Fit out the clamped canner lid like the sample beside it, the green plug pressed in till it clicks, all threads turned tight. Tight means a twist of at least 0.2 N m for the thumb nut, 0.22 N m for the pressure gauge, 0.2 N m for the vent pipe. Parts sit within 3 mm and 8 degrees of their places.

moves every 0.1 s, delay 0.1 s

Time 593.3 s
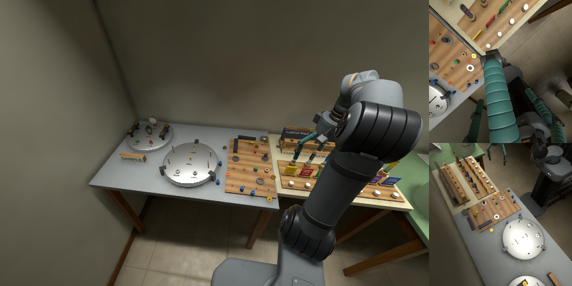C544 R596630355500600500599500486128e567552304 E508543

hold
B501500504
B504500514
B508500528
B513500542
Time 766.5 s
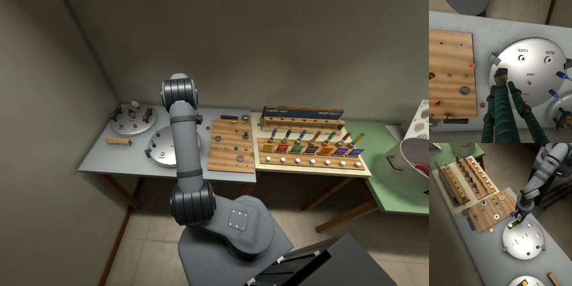C552 R470680395500600500426500432036e477575345 E472551

R538518498499501500500
R539527496499502500500
R537531496
R531530497
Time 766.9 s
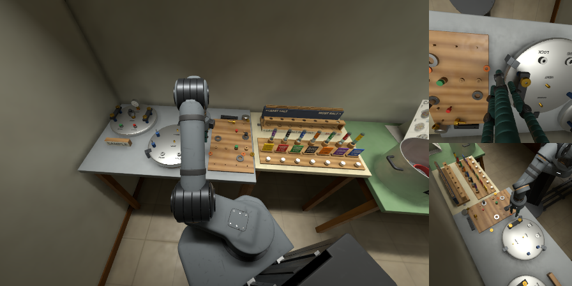C552 R486690393500600499425499434036e486579348 E472551

R525527498501501499500
R515522498
R506516499500501500500
R502509500
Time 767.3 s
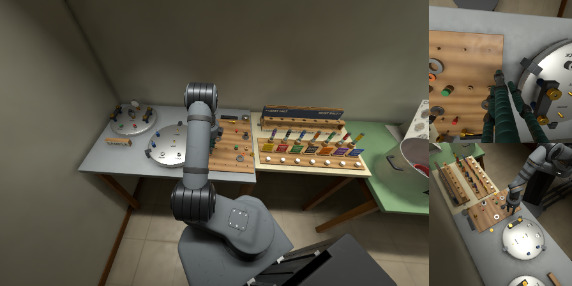C552 R493699393500600500424500435036e490583351 E472551

R501504501
R500502500
hold
hold
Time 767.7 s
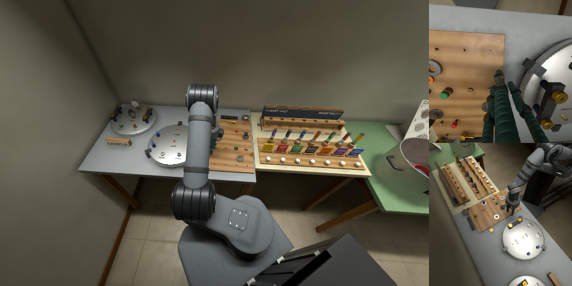C552 R494701393500600500424500435036e491585352 E472551

hold
R500509499e499509498
R499517498500499500500e499513501
R499518498
R500513500
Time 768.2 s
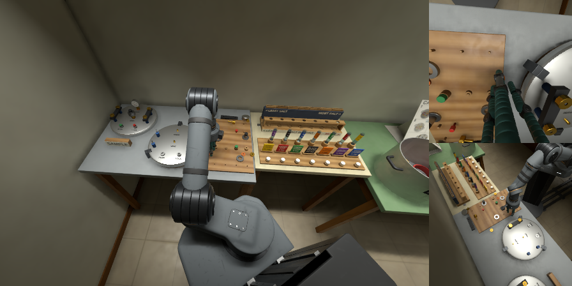C552 R493705392500600499424500435036e490588353 E472551

R500507501
R500502500
hold
R500500500500500500488
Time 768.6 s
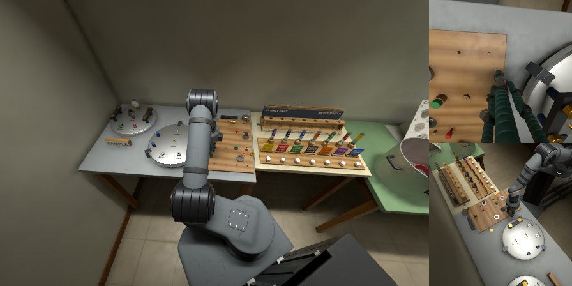C552 R493708392500600500424500434036e491590354 E472551

hold
hold
hold
R500500500500500500490
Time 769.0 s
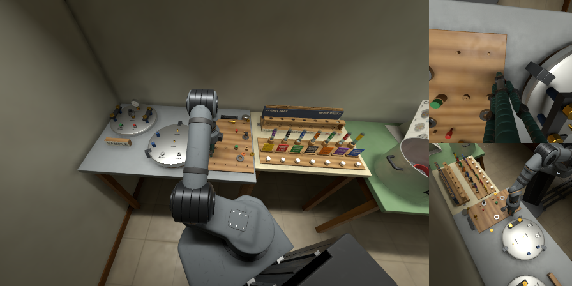C552 R493708392500600500424500434025e491590354 E472551

hold
hold
hold
hold
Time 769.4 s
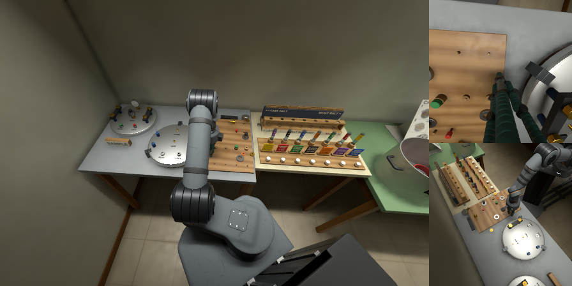C552 R493708392500600500424500434023e491590354 E472551

hold
hold
hold
R499488500
R497474501500499500500
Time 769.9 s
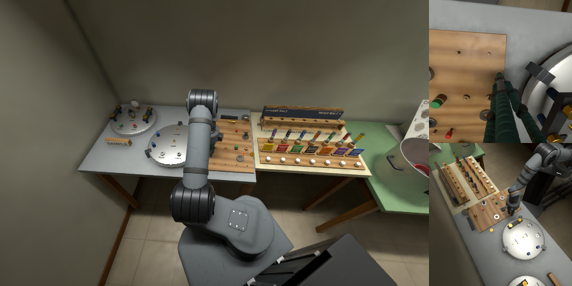C552 R493708392500600500424500435023e490588353 E472551

R489463503500495500500
R479458505500492500500
R468461509500490500500
R460466511499488500500
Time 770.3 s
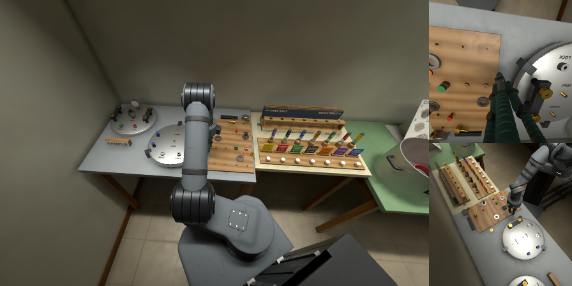C552 R487692394500600501430501429023e485579348 E472551

R455473513499488500500
R451478515500488500500
R449484514500487500500
R449488514500487501500
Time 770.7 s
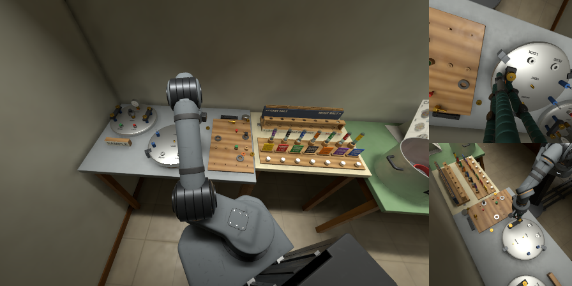C552 R467680399501600500444501417023e475578349 E472551

R449493515500488501500
R450499515500489501500
R456509513501489501500
R466518509501491501500
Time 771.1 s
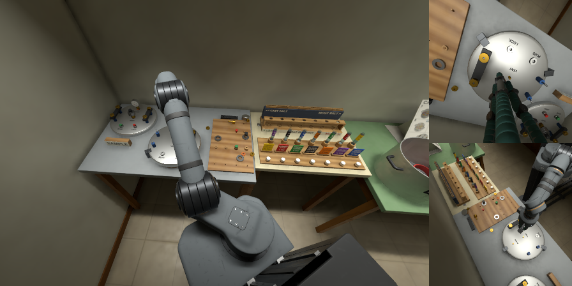C552 R446678405501600499460500408023e464586355 E472551

R481521505501494501500
R493520503
R500513502
R501507500500500501500
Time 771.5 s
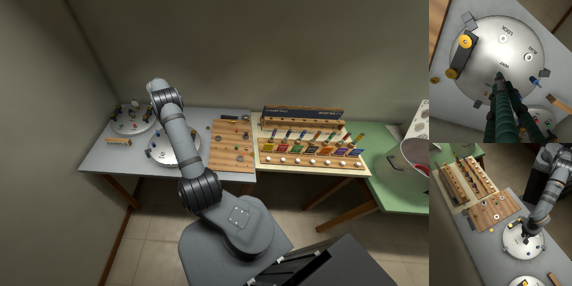C552 R439687407501600500467500406023e462593357 E472551

hold
hold
hold
R500507500
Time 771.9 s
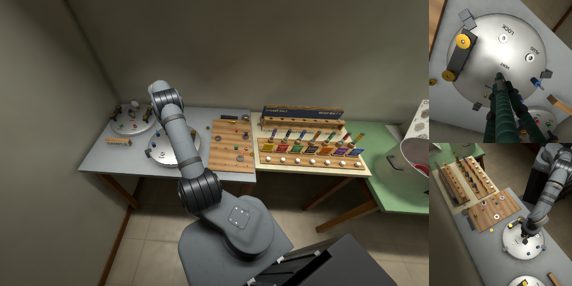C552 R439687407500600500467500406023e462593357 E472551

R500514501
R500516501
R500512501
R500507500
